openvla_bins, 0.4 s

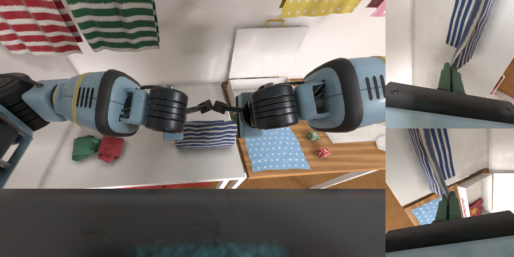R 140 -29 480, -3 4 100, -5 -100 4, 2. L -54 -24 473, -4 3 100, 6 100 -3, 2. Base. Head 0 55. Camera 737, 0 -57 -82

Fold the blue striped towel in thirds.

130 174 137 105 129 127 7 130 175 137 104 129 127 7 128 128 128 128 128
